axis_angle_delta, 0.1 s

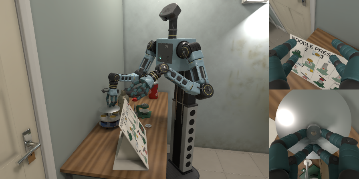R 507 -141 170, 14 0 -99, 16 -99 2, 20, tips 19 -19 130, 19 18 131, -19 2 131, -19 -7 131. L 501 282 379, 82 0 -57, 0 -100 0, 67, tips 19 42 131, 19 -42 131, -19 -42 131, -19 42 131. Base. Camera 901 1163 684, -40 -87 -28, -91 42 -1

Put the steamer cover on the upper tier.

right position: 0.0 0.0 -1.6; rotation: 0.58 -0.80 0.15 0.1; gripper: 0.5; thumb: 0.0 2.0 -0.9; index: 0.0 -3.3 -1.9; middle: 0.0 -3.2 -2.4; ring: 0.0 3.2 -2.2
left position: 0.0 0.0 0.0; gripper: 6.7; thumb: 0.0 0.0 0.0; index: 0.0 0.0 0.0; middle: 0.0 0.0 0.0; ring: 0.0 0.0 0.0
base: 0.0 0.0 0.0
